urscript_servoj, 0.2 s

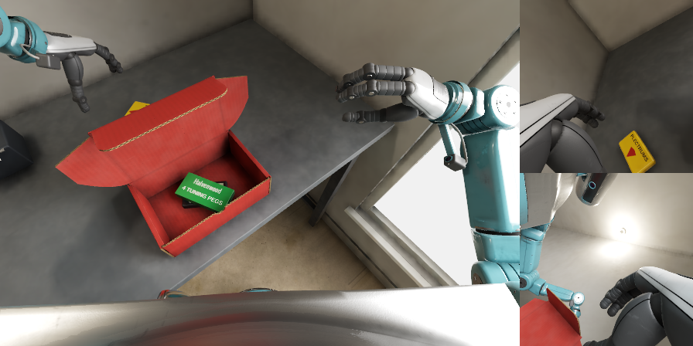R joints 17 27 4 106 126 -77 -75, 408 -154 1088, 18 90 -40, -10 43 90, 47, tips 15 16 124, 21 78 125, 4 78 125. L joints 47 40 -19 95 49 -84 4, 571 320 1003, 0 0 -100, -96 27 0, 96, tips 15 16 121, 22 -109 122, 4 -110 123. Torso joints 330. Base. Camera 127 -3 1369, 50 -2 -86, -4 -100 0
servoj([0.3000, 0.4644, 0.0772, 1.8500, 2.1990, -1.3401, -1.3053]) # right
rq_move(130) # right
set_thumb([0.015, 0.016, 0.124]) # right
set_index([0.021, 0.078, 0.125]) # right
set_middle([0.004, 0.078, 0.125]) # right
servoj([0.8253, 0.7031, -0.3244, 1.6606, 0.8505, -1.4699, 0.0741]) # left
rq_move(0) # left
set_thumb([0.015, 0.016, 0.121]) # left
set_index([0.022, -0.109, 0.122]) # left
set_middle([0.004, -0.110, 0.123]) # left
set_torso([0.330])
set_base([0.000, 0.000, 0.0000])

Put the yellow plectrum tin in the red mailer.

servoj([0.3011, 0.4643, 0.0768, 1.8482, 2.1990, -1.3406, -1.3056]) # right
set_index([0.021, 0.078, 0.126]) # right
set_middle([0.005, 0.077, 0.125]) # right
servoj([0.8386, 0.6567, -0.3569, 1.5446, 0.8167, -1.3926, 0.0218]) # left
set_index([0.021, -0.109, 0.122]) # left
set_base([0.000, 0.000, -0.0006])
